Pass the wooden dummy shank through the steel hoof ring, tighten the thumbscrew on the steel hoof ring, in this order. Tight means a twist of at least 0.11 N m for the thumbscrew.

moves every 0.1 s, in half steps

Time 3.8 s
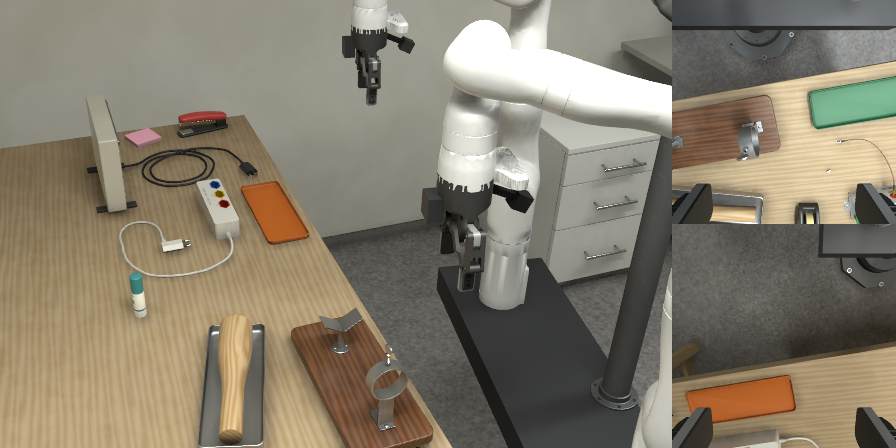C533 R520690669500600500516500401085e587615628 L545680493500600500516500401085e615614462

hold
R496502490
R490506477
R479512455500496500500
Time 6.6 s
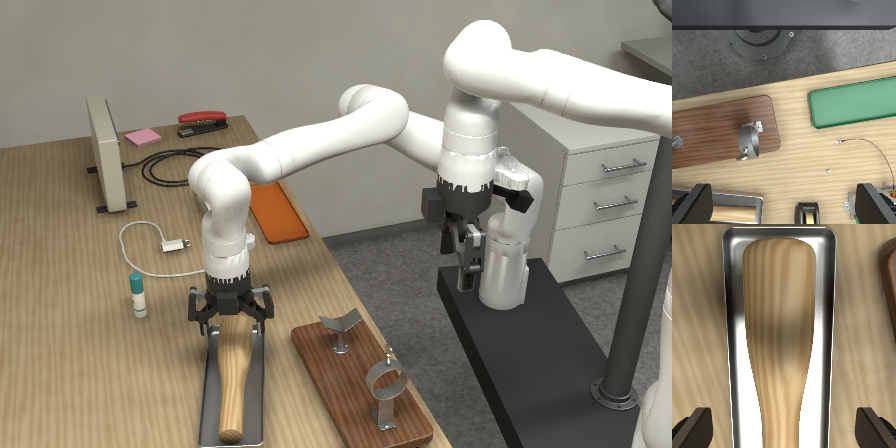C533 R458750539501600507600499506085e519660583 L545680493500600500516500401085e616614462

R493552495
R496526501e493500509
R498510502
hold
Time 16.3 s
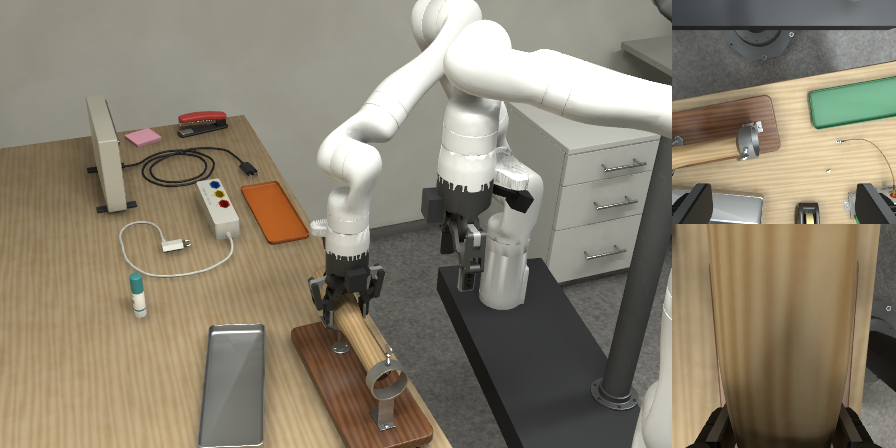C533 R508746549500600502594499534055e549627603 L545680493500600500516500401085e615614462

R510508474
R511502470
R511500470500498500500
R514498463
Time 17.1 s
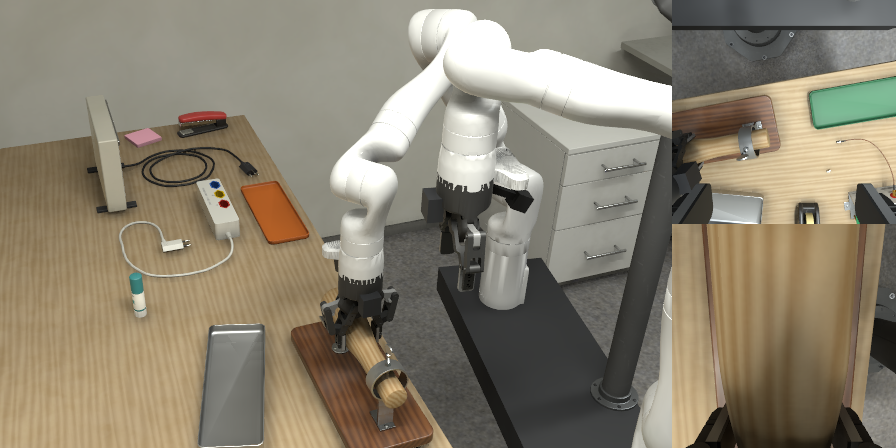C533 R513748536500600502594500535055e548630594 L545680493500600500516500401085e615614462

R503502491
R502500498
hold
hold
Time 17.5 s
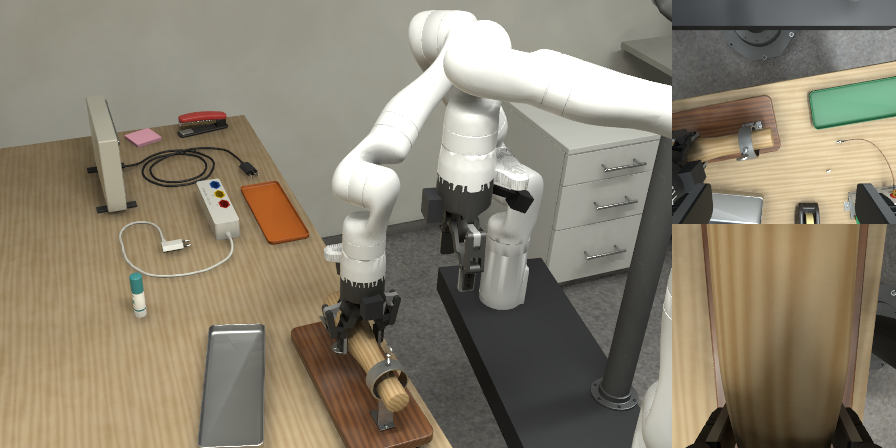C533 R514748534500600501594500535055e548630594 L545680493500600500516500401085e615614462

hold
R500502500500500498530
hold
R500502500500500500500
hold
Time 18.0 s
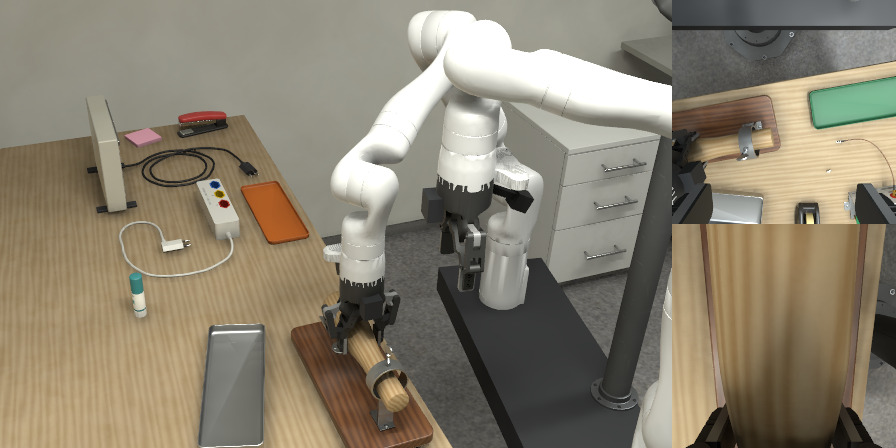C533 R514748534500600500594500535055e548630594 L545680493500600500516500401085e616614462

hold
hold
hold
hold
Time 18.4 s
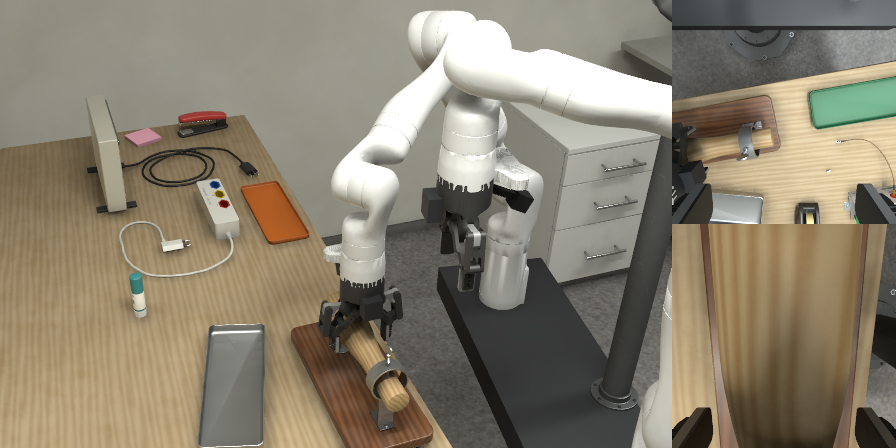C533 R514748534500600501594500535085e548630594 L545680493500600500516500401085e616614462

R500492500 L496506503500498500460
R500480500 L487516508500492500460
R498460500 L482526513500480500460
R498438502 L478528516500466500500
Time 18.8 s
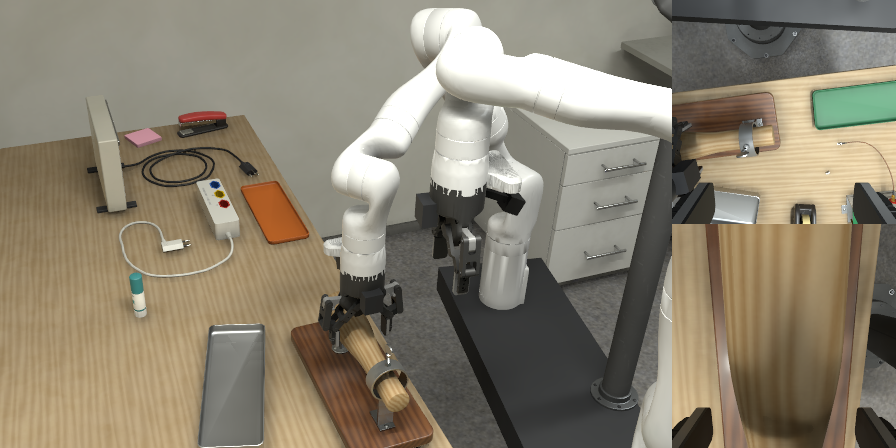C533 R514744534500600501594500535085e549629595 L542683495500600500524500403078e613615463

R496422511 L478530514500456500460
R490418528 L478530514500452500465
R481424548e517482544 L478528514500450502500e487502522
R476434563 L478528516500448502500e490502528
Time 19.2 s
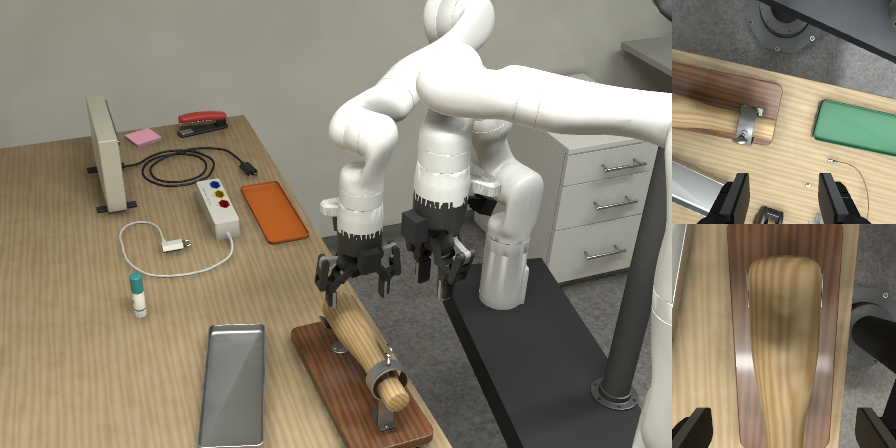C533 R512726540500600500594500535085e555625602 L537689498500600499557499418041e609615467

R471448574 L478528516502446502500e488504524
R472456575 L480530513500450500500
R472464577 L480528513500450500500
R473468573 L482530513500450500500
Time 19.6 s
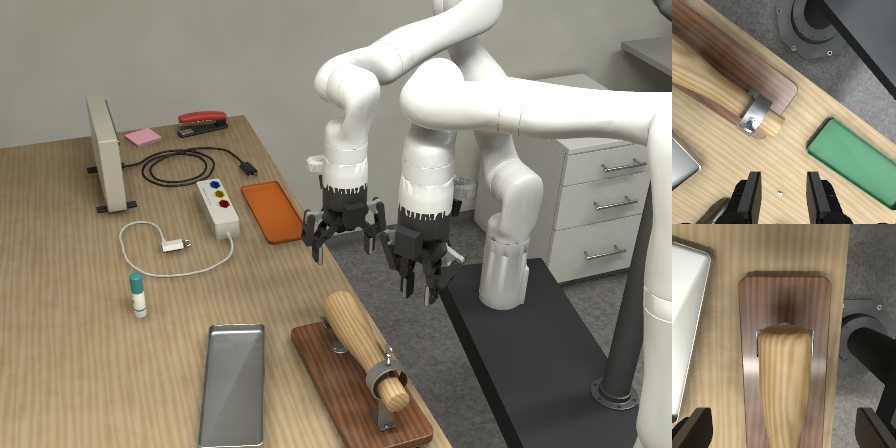C533 R506716555500600500594500535085e560621612 L533695501501600500582499443030e605616472

R476474563 L480530513500450502500
R482480541 L482532513502448502500
R490488524 L482532511502448502500
R495496509 L483532509500448500500
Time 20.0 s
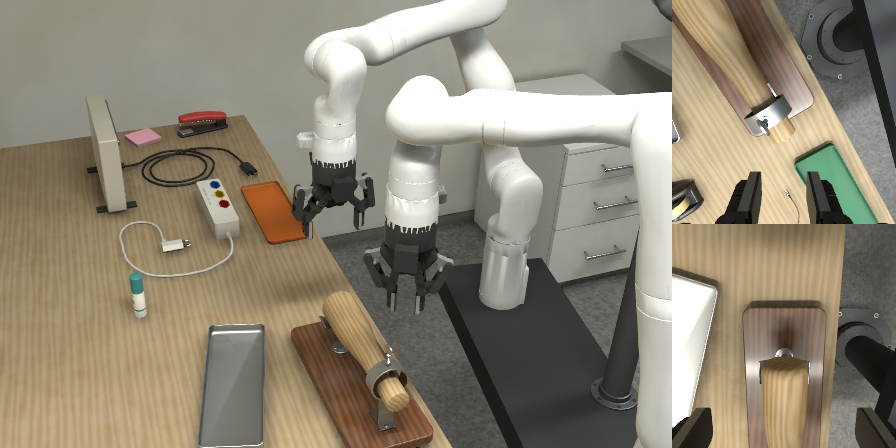C533 R502711567500600500594500535085e562620616 L528703504500600500599500486030e601617475

L485532510500450500500
L485536510500450500500
L487536510500450502500
L489540508500452502500
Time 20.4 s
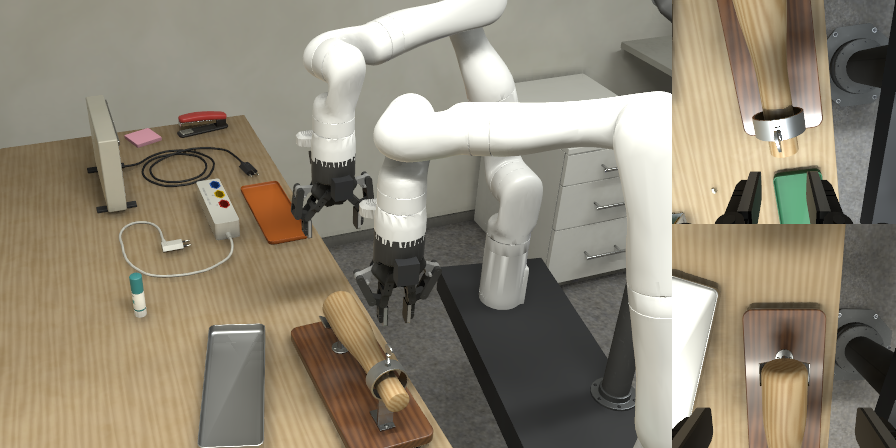C533 R502711567500600500594500535085e562620616 L525711507500600500597500525030e598619479

L492542503500462500500e493506519
L494538503500480500500
L498528502500492502500
L500512500500498502500
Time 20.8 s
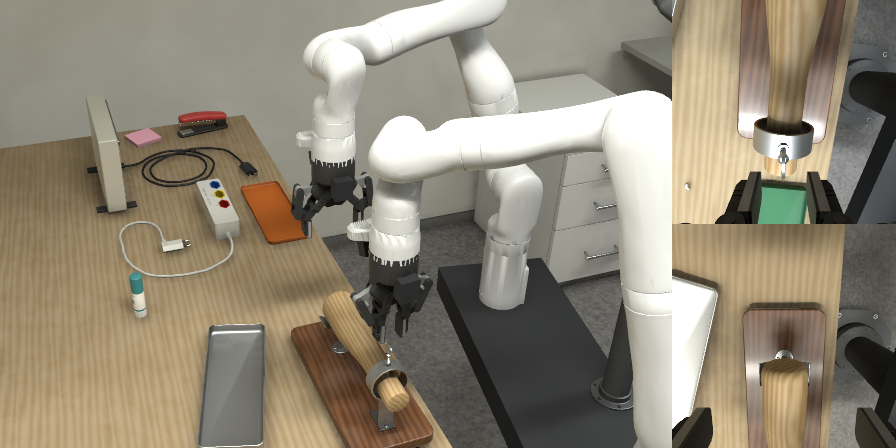C533 R502711567500600501594500535085e562620616 L524719507500600500590500544030e596620482

hold
hold
L500510500
L498524500500500500470
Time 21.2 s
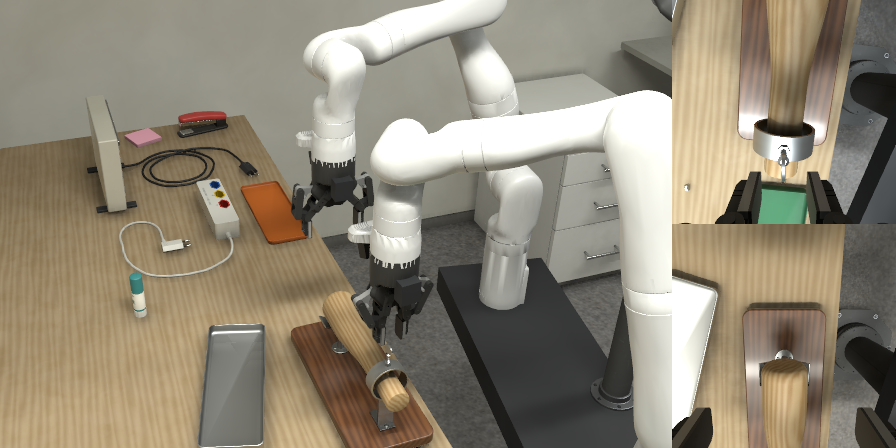C533 R502711567500600501594500535085e562620616 L524720507500600500590500543030e596620482

L498530500
L500524500
L500514500
hold
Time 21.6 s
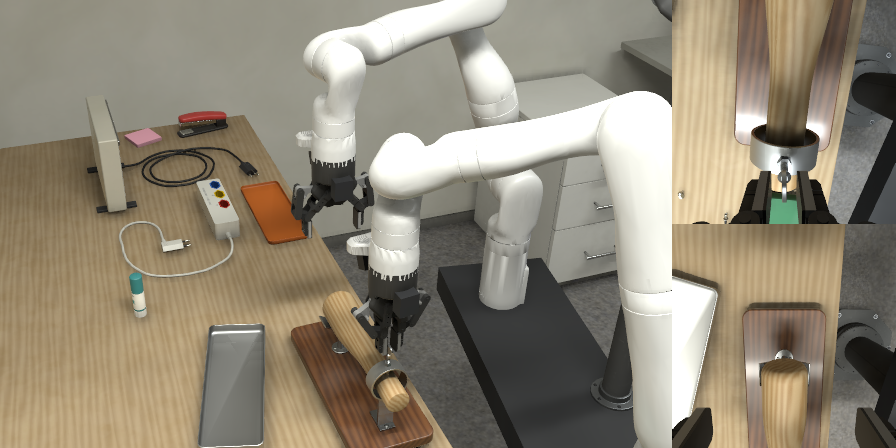C533 R502711567500600501594500535085e562620616 L524726507500600500590500543010e594620483

hold
hold
L498500500500526500500e495498485
L498500500500550500500e486498466
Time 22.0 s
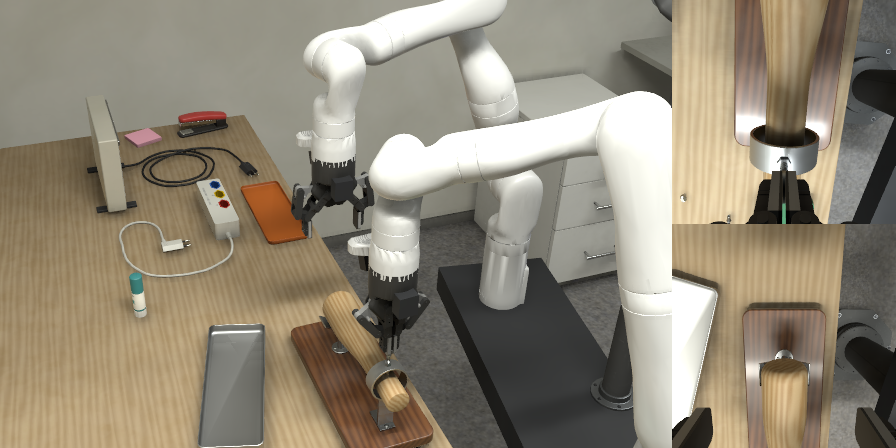C533 R502711567500600501594500535085e562620616 L524726507500600500593500536002e594620482

L500500500502558500500e483498460
L500500500502558500500e483500460
L498500502500556500500e481500460
L498500500500556500500e479502461
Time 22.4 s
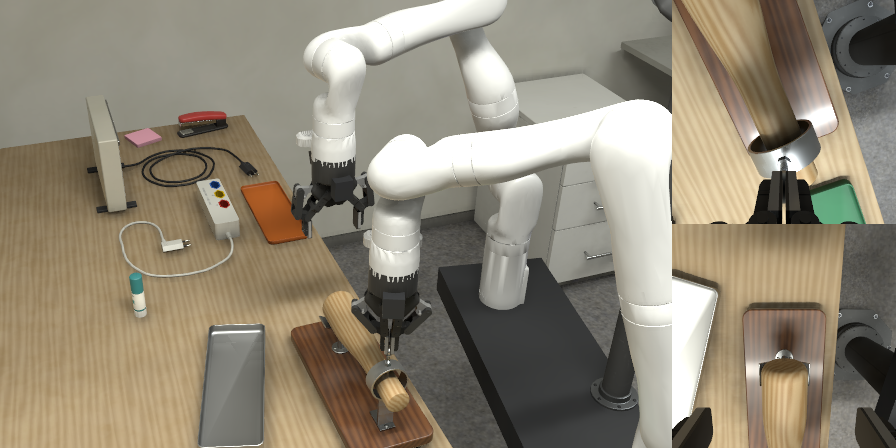C533 R502711567500600500594500535085e562620616 L524726507500600500600500491002e590620473

L498500500502556500500e477504461
L500500500502556500500e475506459
L500500502500556500500e473508460
L498500500500554498500e476508465
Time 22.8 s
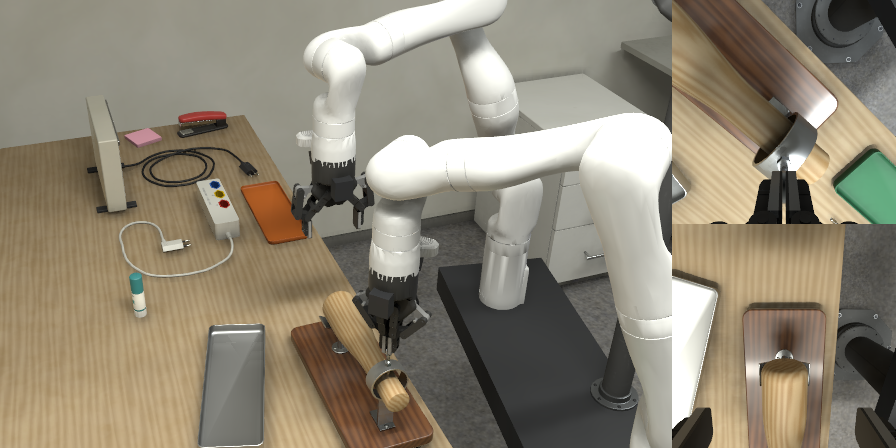C533 R502711567500600500594500535085e562620616 L524726507500600500586500449002e585621464

L498500500502554498500e482506479
L500500500500554500500e490504485
L500500502500554500500e490504487
L498500500500554498500e490504489
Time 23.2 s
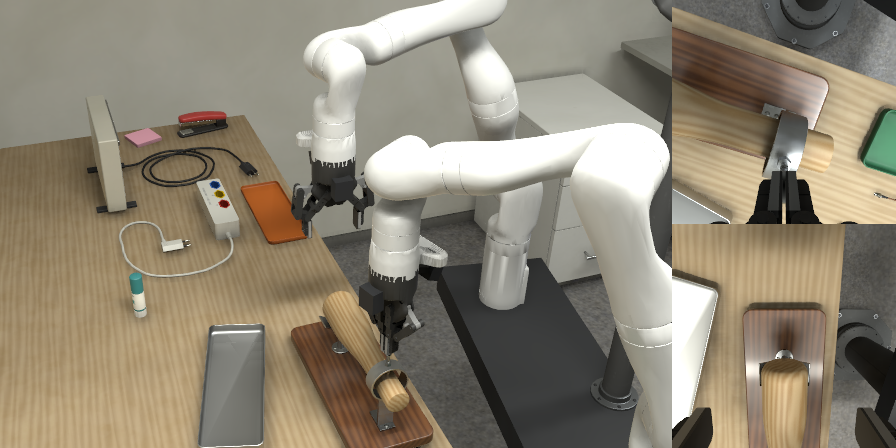C533 R502711567500600501594500535085e562620616 L524726507500600500557500418002e582622460

L500500500500554500500
L500500500500554500523
L498500500500556498500
L498500500500556500500
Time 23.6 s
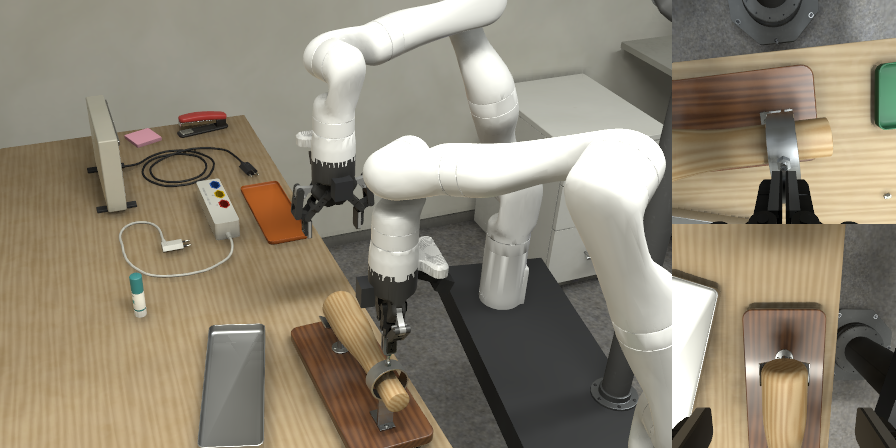C533 R502711567500600501594500535085e562620616 L524726507500600500517500402002e580623458

L500500500500540500500
L502500500500516498500
hold
L502500502500500500500
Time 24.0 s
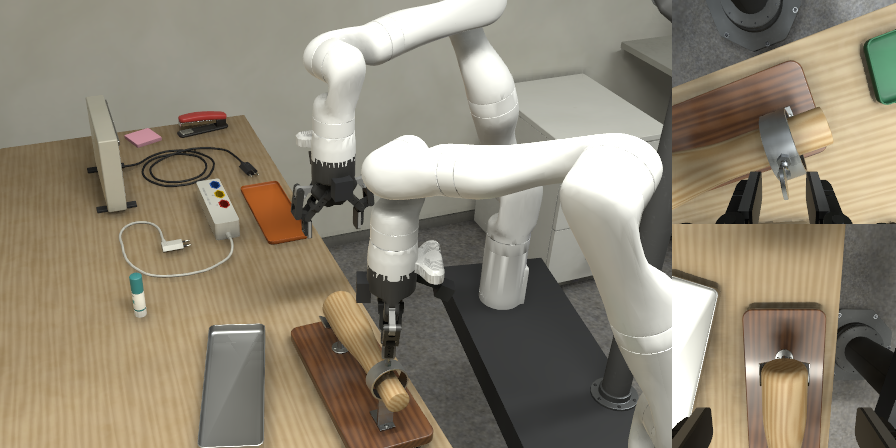C533 R502711567500600501594500535085e562620616 L524725507500600500499500400029e579623456

hold
hold
L500500500500496500500
L500500500500474500500
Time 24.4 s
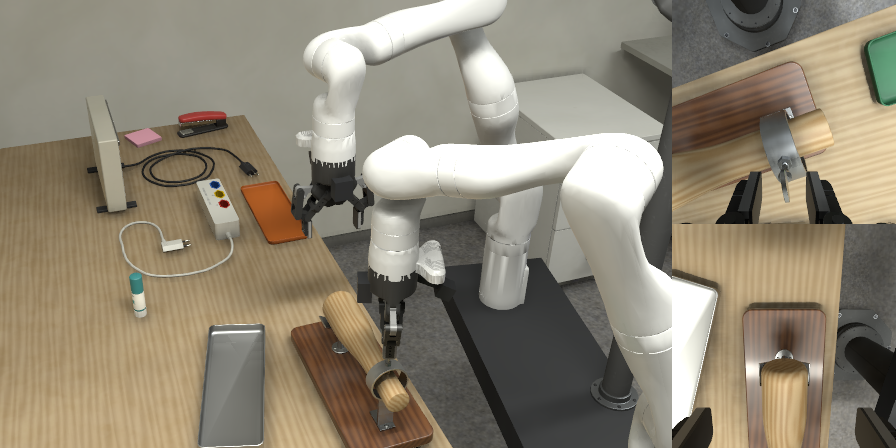C533 R502711567500600501594500535085e562620616 L524726507500600500500500400029e579623456

L500500500500452500500
L500500500500446500500
L500500498500446500500
L500500500500446500500
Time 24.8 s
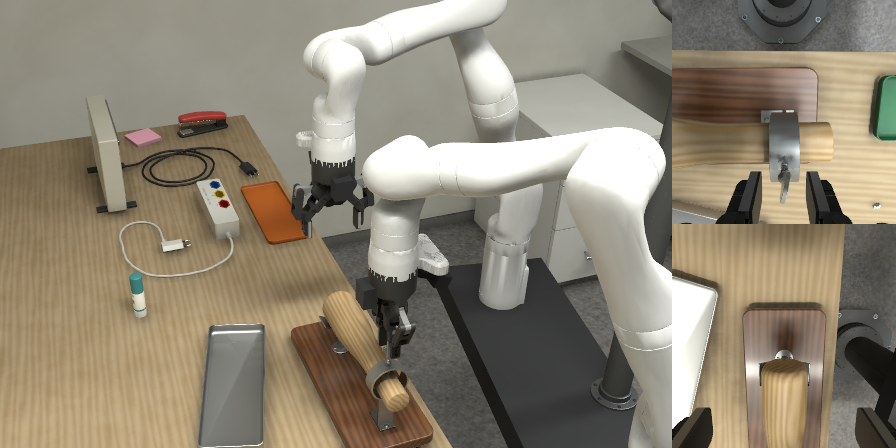C533 R502711567500600501594500535085e562620616 L524726507500600500539500408029e581623459

L498500500500446500500
L500500500500446500500
L500498500500446500500e515494518
L500500500500446500500
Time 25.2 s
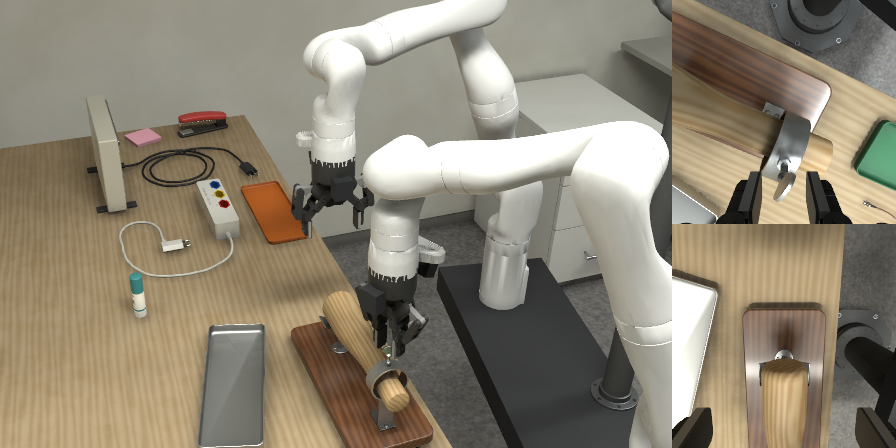C533 R502711567500600501594500535085e562620616 L524726507501600500574500432029e583622462

L500500500500446500500
L500500500500446500500
L500500500500446502500
L500500500500446502500
